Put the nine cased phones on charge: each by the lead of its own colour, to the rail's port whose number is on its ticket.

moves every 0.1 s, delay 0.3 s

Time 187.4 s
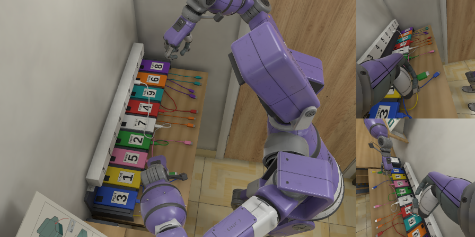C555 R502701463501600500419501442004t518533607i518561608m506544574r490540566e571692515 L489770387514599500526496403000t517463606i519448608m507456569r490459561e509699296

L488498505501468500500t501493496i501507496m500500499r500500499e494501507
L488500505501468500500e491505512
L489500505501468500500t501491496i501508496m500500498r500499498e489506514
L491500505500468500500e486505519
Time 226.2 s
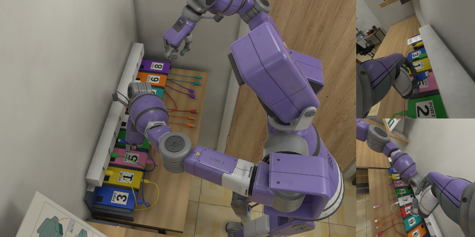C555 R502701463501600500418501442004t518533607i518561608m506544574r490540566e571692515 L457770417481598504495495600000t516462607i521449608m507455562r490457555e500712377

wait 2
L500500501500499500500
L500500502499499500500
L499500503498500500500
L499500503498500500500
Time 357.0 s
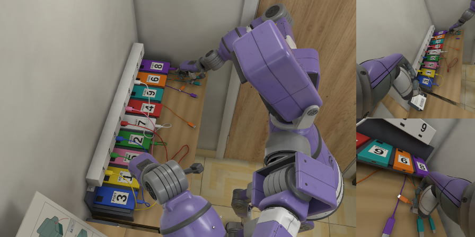C555 R509796519485599497419490557005t518533607i518561608m506544575r490541566e596706517 L483701350500600500558500418005t517468606i518438608m506457574r490459566e536687276

hold
R499501500
R499504498
R500508496
R500511495
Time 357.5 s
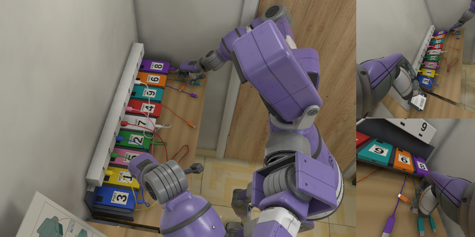C555 R509796519485599497418490557005t518533607i518561608m506544575r490541566e596706517 L483701350500600500558500418005t517468606i518438608m506457574r490459566e536687276

R500513496
R500512498
R500508499
R500505499
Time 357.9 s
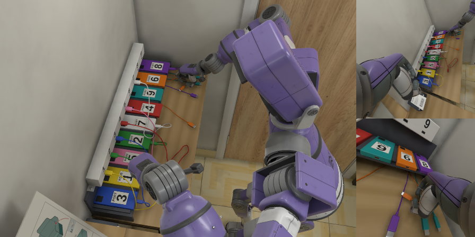C555 R509800517486599497418490557005t518533607i518561608m506544575r490541566e593707517 L483701350500600500558500418005t517468606i518438608m506457574r490459566e536687276

hold
hold
hold
Rt499505500i500495500
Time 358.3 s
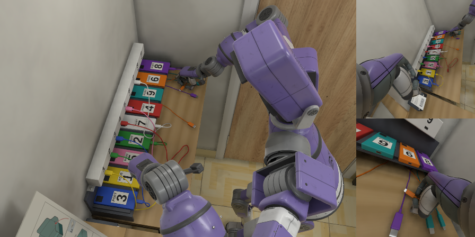C555 R509803517485599497418490557005t518533606i518561608m506544575r490541566e591708517 L484701350500600500558500418005t517468606i518438608m506457574r490459566e536687276

hold
Rt500504500
Ri500495500
Ri501495500
Rt500501500
Rt500498499i500499499
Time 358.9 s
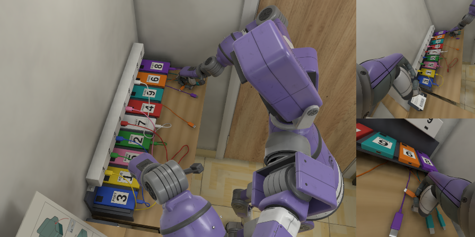C555 R509803517485599497418490557000t517537606i518557608m506544575r490541566e591708517 L483701350500600500558500418005t517468606i518438608m506457574r490459566e536687276

Rt500503498i500496498m500500498r500500499
Rt501505497i501494497m500500497r500500497
Rm500500497
Rt501504498i501496498m500500497r500500497
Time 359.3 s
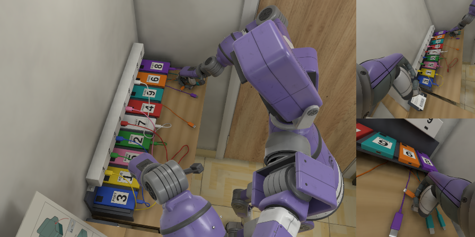C555 R509803517485599497418490557000t517537607i519554608m506544575r490541566e591708517 L483701350500600500558500418005t517468606i518438608m506457574r490459566e536687276

Rm500500497r500500497
Rt500504499m500500497
Rm500500497r500501498
Rm500500497r500501498
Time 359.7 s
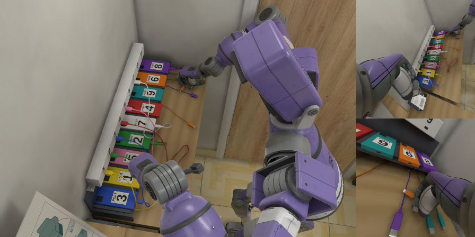C555 R509803517485599497418490557000t518537606i519552608m506544571r490541562e591708517 L484701350500600500558500418005t517468606i518438608m506457574r490459566e536687276

hold
hold
hold
R500499500m500500501r500500501
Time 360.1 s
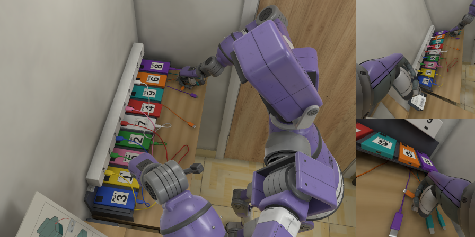C555 R509803517485599497418490557000t517538606i519552608m507544566r490542559e591708517 L484701350500600500558500418005t517468606i518438608m506457574r490459566e536687276

R500498500
R499494500
R499489500t501504498
R498481500500502499500t501505497i501495497m500500499r500500499
R497473499499504497500t501506497i501494497
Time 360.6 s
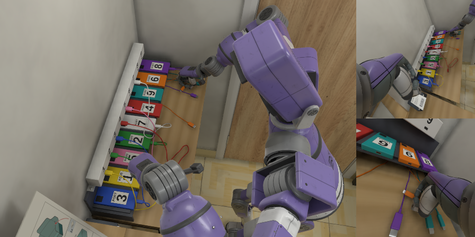C555 R509802517485599497418490557000t517538606i519552608m507544567r490542560e591708517 L483701350500600500558500418005t517468606i518438608m506457574r490459566e536687276

R494465498498508494500m500500498r500501498
R492460497497512492500
R491459496496516490500t501508497i501493496m500501498r500501498
R492461495494519488500
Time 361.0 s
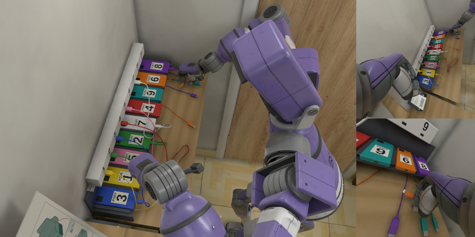C555 R508794517487599497420491560000t518538606i520552608m507544567r490542559e595706517 L484701350500600500558500418005t517468606i518438608m506457574r490459566e536687276

R497472493492522487500
R502485492491524486500t501508496m500500498r500500499e472494500
R504499492489526487500e471494499
R504510493488527488500
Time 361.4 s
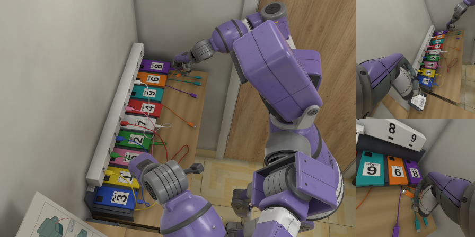C555 R505777515500600492435506576000t518538607i521552608m507545564r490543557e592704517 L484701350500600500558500418005t517468606i518438608m506457574r490459566e535687276

R503522494488527489500
R500528495488526491500
R497528497490523494500
R493524498493520497500
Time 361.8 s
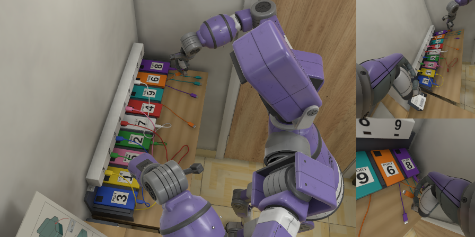C555 R507777510512595470476532592000t518538607i521552609m507545563r490543556e578703517 L483701350500600500558500418005t517468606i518438608m506457574r490459566e535687277

R491517500496516499500
R490511501499512500500
R492506502500507500500
R495503501500504500500
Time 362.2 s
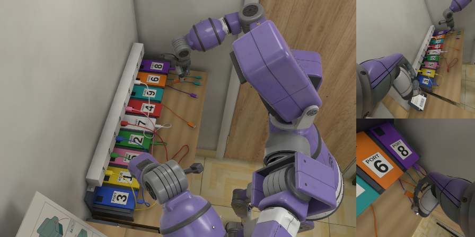C555 R505788508507589454510545589000t518538607i521552609m507545563r490543556e569706515 L483701350500600500558500418005t517468606i518438608m506457574r490459566e535687277

hold
hold
R500500500
hold
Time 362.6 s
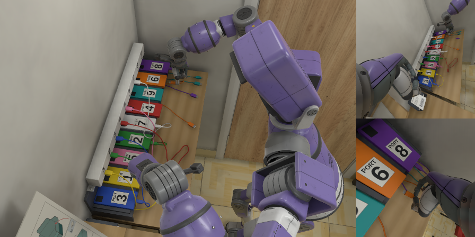C555 R502790509503588453518546587000t518538607i521552609m507545563r490543556e566707514 L483701350500600500558500418005t517468606i518438608m506457574r490459566e535687277

hold
R500500500501501499500
R500500500501502498500
R500499500501504496500
R500499500501505494500
R499499500502505494500
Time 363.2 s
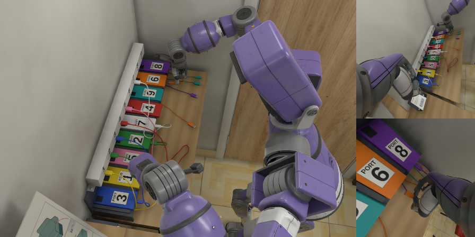C555 R502790509503589454519545587000t518538607i521552609m507545563r490543556e566707514 L484701350500600500558500418005t517468606i518438608m506457574r490459566e535687277

R497499500502505495500
R495499501501503497500
R495500501
R497500500
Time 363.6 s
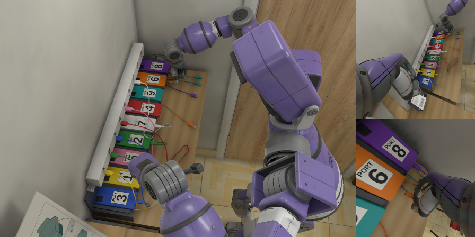C555 R502790509506589455528542586000t518538607i521552609m507545563r490543556e562707513 L483701350500600500558500418005t517468606i518438608m506457574r490459566e535687277

R499500500
hold
hold
hold
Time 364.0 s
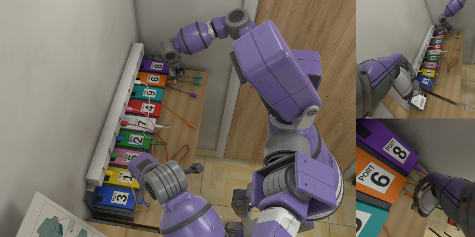C555 R501790509507589456532540586000t518538607i521552609m507545563r490543556e559707512 L483701350500600500558500418005t517468606i518438608m506457574r490459566e535687277

R499501500
R499502500
R498502500
R498502501
R498502501
R498501501
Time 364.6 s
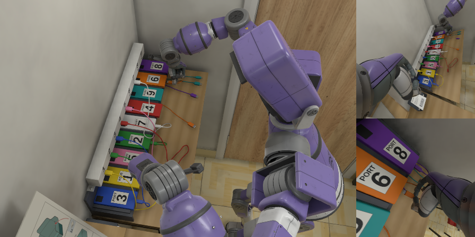C555 R500790509507589456532540586000t518538607i521552609m507545563r490543556e558707511 L483701350500600500558500418005t517468606i518438608m506457574r490459566e535687277

R498499500
R498497500
R499496499
R500495499
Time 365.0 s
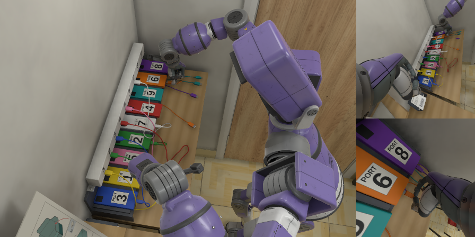C555 R499791510507589456532540586000t518538607i521552609m507545563r490543556e558708511 L483701350500600500558500418005t517468606i518438608m506457574r490459566e535687277

hold
R500500500
R499503500
R499504500
